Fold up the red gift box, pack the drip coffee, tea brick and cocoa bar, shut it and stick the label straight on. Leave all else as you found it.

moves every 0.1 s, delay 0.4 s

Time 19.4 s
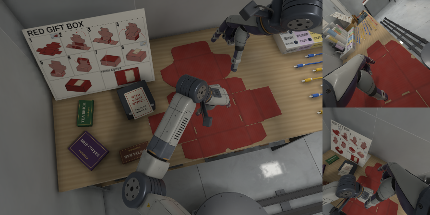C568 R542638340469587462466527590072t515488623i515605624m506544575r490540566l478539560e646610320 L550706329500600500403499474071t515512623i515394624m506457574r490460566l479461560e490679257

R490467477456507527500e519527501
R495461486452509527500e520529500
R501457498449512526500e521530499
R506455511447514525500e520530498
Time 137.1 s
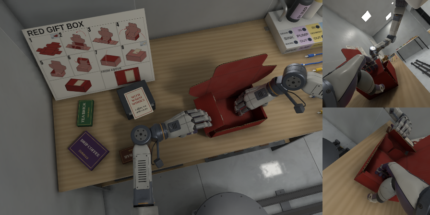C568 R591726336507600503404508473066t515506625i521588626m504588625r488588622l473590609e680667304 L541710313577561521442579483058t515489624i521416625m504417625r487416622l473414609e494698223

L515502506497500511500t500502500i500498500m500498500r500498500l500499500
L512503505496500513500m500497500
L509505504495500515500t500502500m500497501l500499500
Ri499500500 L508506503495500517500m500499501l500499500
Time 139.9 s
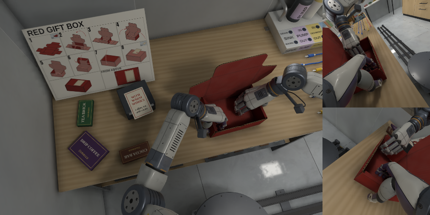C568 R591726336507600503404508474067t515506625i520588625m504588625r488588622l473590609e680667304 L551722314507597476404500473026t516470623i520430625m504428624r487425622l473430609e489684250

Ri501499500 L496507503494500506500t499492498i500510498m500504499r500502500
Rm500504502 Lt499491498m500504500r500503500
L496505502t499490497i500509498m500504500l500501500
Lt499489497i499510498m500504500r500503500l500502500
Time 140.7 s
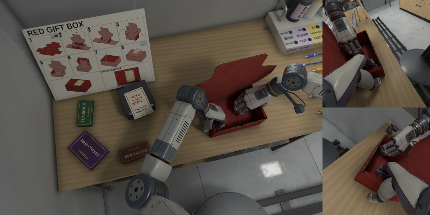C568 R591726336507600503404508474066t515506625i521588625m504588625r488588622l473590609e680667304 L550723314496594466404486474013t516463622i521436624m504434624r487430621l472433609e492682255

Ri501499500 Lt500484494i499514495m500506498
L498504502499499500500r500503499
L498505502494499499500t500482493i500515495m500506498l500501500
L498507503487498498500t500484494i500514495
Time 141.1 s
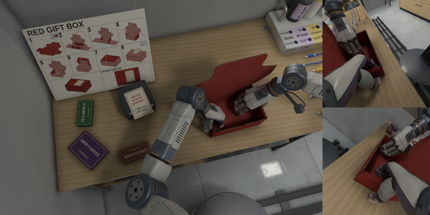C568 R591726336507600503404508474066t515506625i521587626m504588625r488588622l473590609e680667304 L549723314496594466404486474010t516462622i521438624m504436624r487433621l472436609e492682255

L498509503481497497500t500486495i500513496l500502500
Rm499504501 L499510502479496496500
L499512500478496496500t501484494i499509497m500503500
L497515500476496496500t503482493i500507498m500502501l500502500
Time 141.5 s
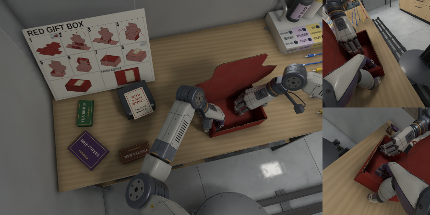C568 R591726336507600503404508474066t515506625i521587625m504587625r488588622l473590609e680667304 L549723314497592460405486474008t516461622i521439624m504437623r487435620l472437609e493681257

L496518500478496496500i500506498r500500501l500502500
Rm502503501 L496519500
hold
Lr500502500
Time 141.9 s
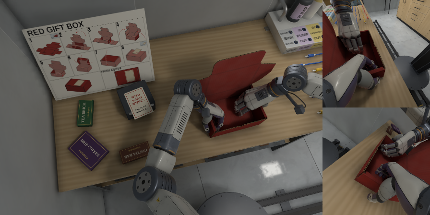C568 R591726335507600504404508474067t515506625i521587625m502588625r488588622l473590609e679667304 L550722314500583445405483474006t511463623i520444623m504441623r487436620l473438609e498680262

hold
Rm502502502
L495518499r500502500
Rm502502502
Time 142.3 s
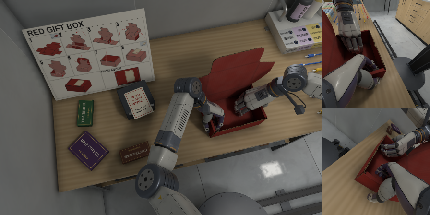C568 R591726335507600503404508474067t515506625i521587625m503588625r488588622l473590609e679667304 L550722314500583444405483474006t511464623i521445623m504442623r487437621l474440609e498680263

Ri500499500 Lt506481493
Rm503502501 Lr500502500
hold
Rm503501501 L496515501487496496500t503488496i500503499r500501500
Ri499500500 L495505505493498497500t501498500i500501500r500499500l499500500
L495498509500499498500t500502500i500498500m500498500r500497500l500498500
L495496512506500499500t500504500i500496500m500496500r500495500l500496500
Rm501501502 L496495512512500500500t500509500i500491501m500491501r500491500l500489500
L497494509516502501500t501518500i500481501m500485501r500489500l500486501
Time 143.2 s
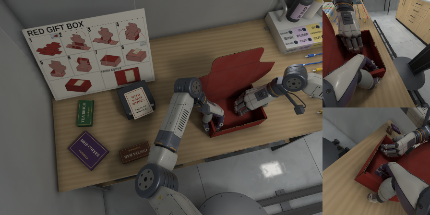C568 R591726335507600503404508474066t515506625i521587625m505588625r488588622l473590609e680667304 L550722314500583444405483474006t511464623i521445623m504442624r487440621l474440609e498680263

Rm500501502 L498489507519502501500t502515501i500483502m500486502r500489500l500488500
L498478506519502501500t503510501m500490501r500491500l499490500
R503508500m499501502 L498468504519502500500
R503501500i499501501 L497462503519501500500
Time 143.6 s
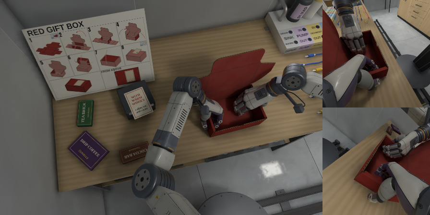C568 R591726336507600503404508473066t515506625i521587625m505588625r488588622l473590609e680667304 L548721318499589455405485473019t512470624i521438624m504435624r487433621l474433609e495680261

R503489500 L493464501518501500500t501507500i500493500m500493500r500493500l500493500
R502471500499500499500i500501500 L485466498515501499500t500518500i500481500m500482500r500483500l500486498
R502454501499500501500i501500499m500499499 L476471494511501499500t500527499i500472499m500477501r500476501l500479494
R505444501499500502500 L469478490507501498500t500523498m500478499r500480500l500485495
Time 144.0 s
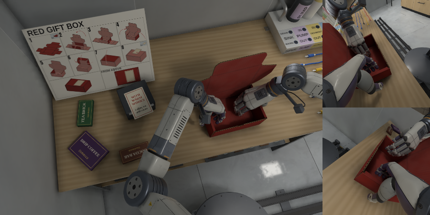C568 R591726336508600503404508473066t515506625i521587625m505588625r488588622l473590609e680667304 L548712320497598479404491473045t515483625i521423626m504423625r487423621l473421609e488678256

R509446502499502503500t500508500i500494500m500491499r500491500l500491500e515477504 L467486489503500498500m500486499l499489495
R513454503500506504500t500511500i500487500m500488499r500488500l500489500 L470492491r500493499
R516464504500511504500t500511500m500488499r500488500l500489500 L478495493500500499500
R517473503500515504500t500509500i500490500m500494500r500495500l499497500 L489498496
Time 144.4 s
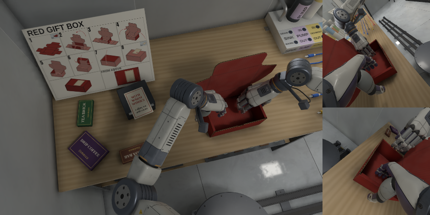C568 R592714336508600502404508473067t515506625i521587625m504588627r488588622l473590609e682662306 L541700320497600498404497473087t515504625i521400626m504403626r487403622l473403606e480675249

R517477503500518505500t500502500m500495500r500496500l500496500
R518480504501519505500t500503500
R519482505501520505500i500498500m500498500
R521483504501520505500t500507498i500496499m500498499
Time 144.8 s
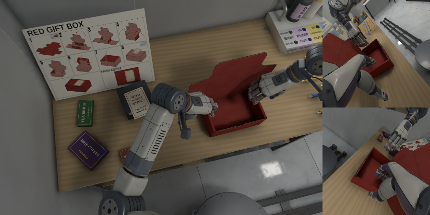C568 R597697337503600501402503482044t515517625i521576625m504576625r488576622l473578609e691655305 L531696317500600500404499473096t515512623i521396625m504394625r487393621l472397603e475673244

R522483504501520505500t500502500i501500500m499500500
R523483504501519505500i500501500 L500500500
R523483505501519505500
R524483505501520505500t500499500
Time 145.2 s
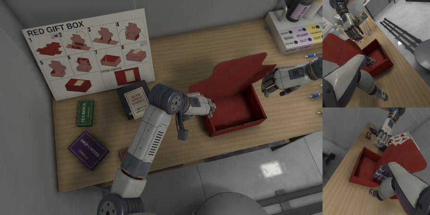C568 R603690338497600503400497507037t515520625i521572625m504573626r488573622l473575609e701652298 L531697317500600500404500473096t515512623i521396625m504394625r487393621l472397603e475673244

R523483505501520505500
R523483504501520505500
R522484504501519505500
R522484504501518505500
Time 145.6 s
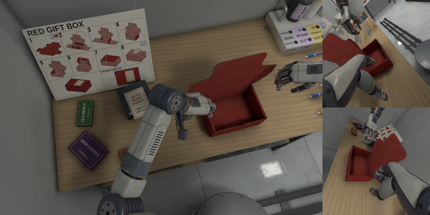C568 R611683340492599505406490531036t515522625i521572625m504573625r488573622l473575609e710648291 L531696317500600500404500473096t515512623i521396625m504394625r487393621l472397603e475673244

R518488503501514504500
R510493502500508502500
R503498501500503501500
hold
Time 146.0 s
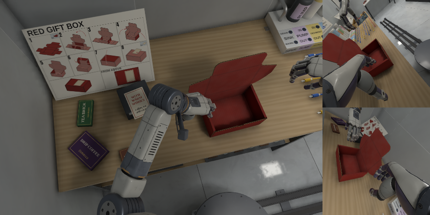C568 R620676342487599510418484554036t515521624i521572625m503573625r488573622l473575609e718643283 L531696317500600500404500473096t515512623i521396625m504394625r487393621l472397603e475673244

hold
hold
hold
R500500499
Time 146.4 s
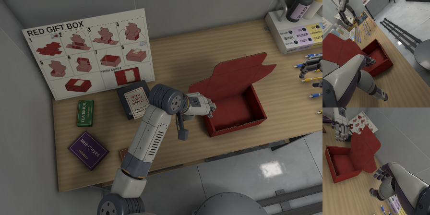C568 R623674342485598512424481562036t515521624i521572625m503573625r488573622l473575609e720642281 L531696317500600499404499473096t515512623i521396625m504394625r487393621l472397603e475673244

R501500498 L500499499
L500499498
hold
hold
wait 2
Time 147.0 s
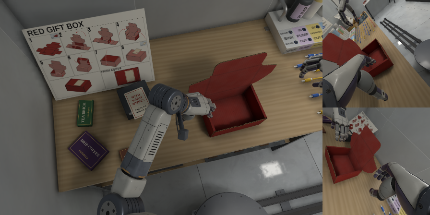C568 R623674342485598512424481562036t515521624i521572625m503573625r488573622l473575609e720641280 L531696317500600500404499473096t515512623i521396625m504394625r487393621l472397603e475673243

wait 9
Lt500502499i500495498
Lt500509496i500488494m500493497r500497499l500498499
Lt500517490i500480488m500489493r500490495l499493496
Lt501521486i500479486m500481487r500481488l498485489
Lt498515488i500485488m500486489r500480485l498483485
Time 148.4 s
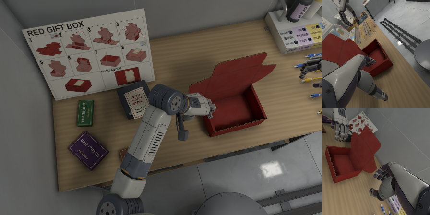C568 R624674342485598512424481562036t515521624i521572625m503573625r488573622l473575609e720641280 L531696316500600499404499473096t515512623i521395625m504394625r487393621l472397603e475673243

Lt500508493i500491491m500490492l499487488
Lt500503496m500493494r500493493
Ll499496496
L499500500t500498502i500504503m500501501r500503503l500498498
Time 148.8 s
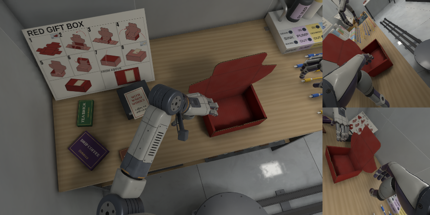C568 R624674342485598512424481562036t515521624i521572625m503573625r488573622l473575609e720641280 L531696316500600499404499473096t515533610i521374611m504377614r487376611l471385594e475673243

L490500498500493500500t500497503i500503502m500502502
L478500495500485500500t500498502r500502502
L468501493500479500500t500496502i500502501m500501500r500501501
L465501491500478500500t500499501i500501501m500501501
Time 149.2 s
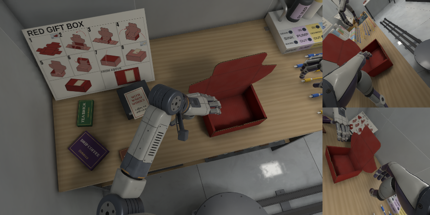C568 R624674342485598512424481562036t515521624i521572625m503573625r488573622l473575609e720641280 L531696316500600500404499473096t515536607i521371607m504370609r487370605l470378587e475673243

L465501492500478500500t500498502
L466501492500478500500t500494504i500502502m500502502
L466501493500477500500t500501499i500500501m500500501
L465501493500477500500t500502499
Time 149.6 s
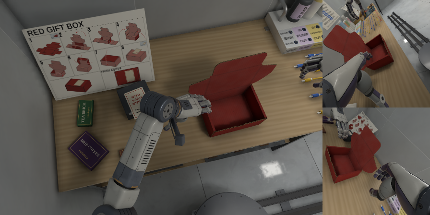C568 R623674342485598512424481562036t515521624i521572625m503573625r488573622l473575609e720641280 L521696314500600499412499452096t515532610i521374610m504373611r487373608l470378587e470671234

L465501492500477500500
L466501492500478500500m500500499
L466501492500478501500
L466501493500478501500
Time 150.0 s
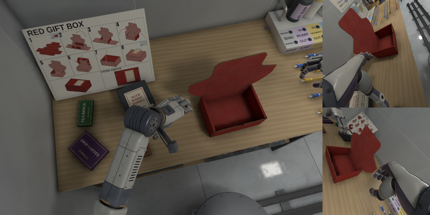C568 R624674342485598512424481562036t515521624i521572625m503573625r488573622l473575609e720641280 L510697312500600499427500432096t515530612i521375611m504374612r487373608l470378587e466668224

L466501493500478501500
L466501493500478500500
L465500492500477500500
L465501492500478500500
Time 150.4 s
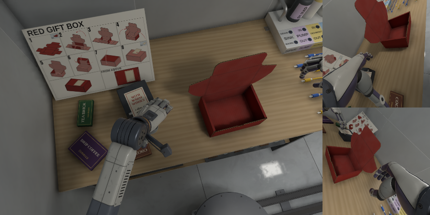C568 R624674342485598512424481562036t515521624i521572625m503573625r488573622l473575609e720641280 L495697309500600499453499412096t515533610i521374611m504374612r487373608l470378587e461661211

L466501492500478501500e494475484
L466501493500478501500
L466500493500477501500
L465501492500477500500
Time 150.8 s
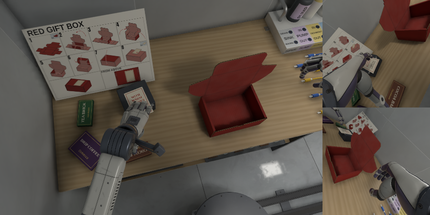C568 R624674342485598512424481562036t515521624i521572625m503573625r488573622l473575609e720641280 L482697306500600499481499402096t515533610i521374611m504374611r487373608l470378587e458653203

L466501492500478500500
L466501492500478501500
L466501493500478501500
L466501493500478501500
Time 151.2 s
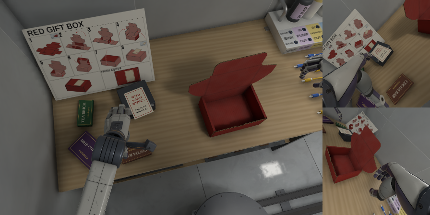C568 R624674342485598512424481562036t515521624i521572625m503573625r488573622l473575609e720641280 L470698304500600499510499400096t515533610i521374611m504374611r487373608l470378587e457644199

L465501493500477500500
L465501492500477500500
L466502492500477500500
L468504492499478501500
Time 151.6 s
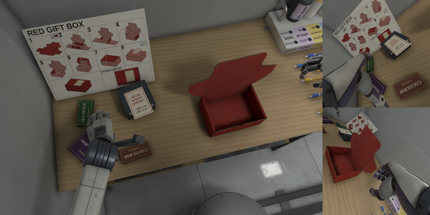C568 R624674342485598512424481562036t515521624i521572625m503573625r488573622l473575609e720641280 L457698301500600499538499407096t515533610i521374611m504374611r487373608l470378587e456639197

L470510494499480501500
L473519494499483501500
L478531495500488500500
L484541495
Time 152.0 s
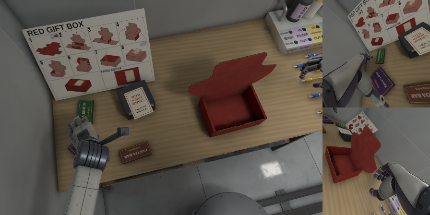C568 R624674342485598512424481562036t515521624i521572625m503573625r488573622l473575609e720641280 L444699298500600500563499422096t515533610i521374611m504374611r487373608l470378587e456640196

L491542497
L495536498
L498522499
hold
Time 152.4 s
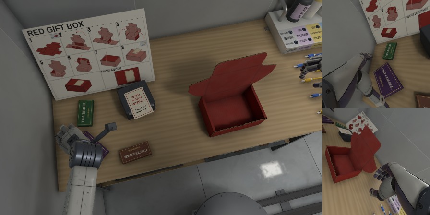C568 R624674342485598512424481562036t515521624i521572625m503573625r488573622l473575609e720641280 L435708297501600499575499434096t515533610i521374611m504374611r487373608l470378587e458650198

hold
hold
hold
hold
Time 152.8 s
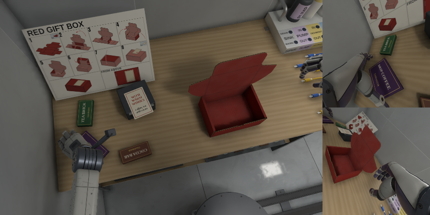C568 R623674342485598512424481562036t515521624i521572625m503573625r488573622l473575609e720641280 L434719296500600499575499434096t515533610i521374611m504374611r487373608l470378587e460655198

L499500501
hold
hold
L500500500
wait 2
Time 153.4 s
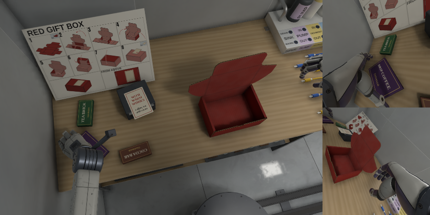C568 R624674342485598512424481562036t515521624i521572625m503573625r488573622l473575609e720641280 L434718296500600499575499434096t515533610i521374611m504374611r487373608l470378587e460656198

L499509501
L498518501501499501500
L499523501
L499521500t500497502i500506504m500504504r500505504l501505505
L500514500t500494504
L500508500m500505504r500505504
L500503500m500503502
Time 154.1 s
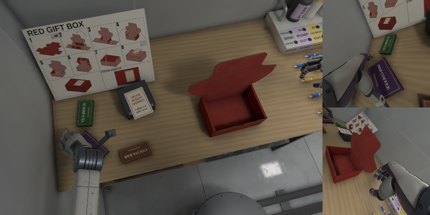C568 R624674342485598512424481562036t515521624i521572625m503573625r488573622l473575609e720641280 L433722296500600500576500435096t515533610i521374611m504374611r487373608l470378587e461659199

hold
Li500499500
Li500502501m500502500r500506504l500505505
Lt500501500i500504503m500505503r500505504l500503503
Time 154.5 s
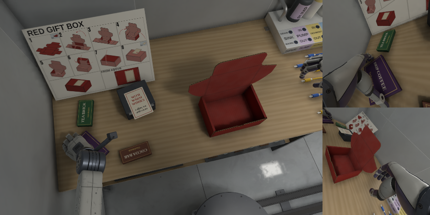C568 R624674342485598512424481562036t515521624i521572625m503573625r488573622l473575609e720641280 L433727296499600500576500435096t515528613i521380615m504378615r487378612l471382592e462662199

Lt500492505i500512508m500511508r500512508l500510508
Lt500488507i500511507m500510507r500508505l501509507
Li500507505l500507505
Lt500496502i500505502m500500499
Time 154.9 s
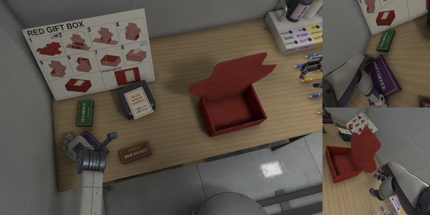C568 R624674342485598512424481562036t515521624i521572625m503573625r488573622l473575609e720641280 L433727296499600500576501435096t515526615i521381615m504380616r487381614l471385594e462662199

Lt500492502i500507502m500501499
Lt500487504i500511504m500503500r500504501
Lt499486504i500512504m500504501
Lt498488504m500505501r501505501
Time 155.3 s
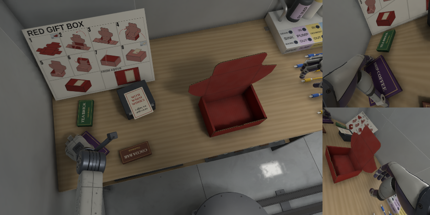C568 R624674342485598512424481562036t515521624i521572625m503573625r488573622l473575609e720641280 L433727297499600500576501435096t515524617i521386620m504387623r487388619l472394601e462662199

Lt497489503
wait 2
L500482500
L500462500
L502442501
L507439501500501499500
